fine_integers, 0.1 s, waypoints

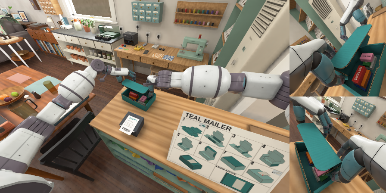R 687 32 140, 11 17 -98, 97 21 15, 53, tips 22 21 153, 30 95 154, 6 94 154. L 758 192 144, 21 -32 -92, -36 85 -38, 53, tips 22 -21 153, 30 -96 155, 6 -95 154. Base. Head 6 46. Camera 122 8 660, 69 7 -72, 10 -99 0
68728,3222,13983,-19302,-24297,-3194,5285,2199,2133,15334,2967,9516,15439,572,9401,15449,75823,19202,14425,-6003,28897,-5441,5344,2190,-2138,15327,2963,-9561,15462,612,-9484,15450,0,0,0,1005,8010

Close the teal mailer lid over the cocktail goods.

68385,3186,12649,-19509,-24669,-3389,4992,2096,2335,15327,2968,9310,15440,575,9407,15445,75466,19547,12943,-5787,28319,-5970,5233,2272,-2243,15324,2971,-9415,15483,609,-9462,15356,-42,-27,-2,924,8018
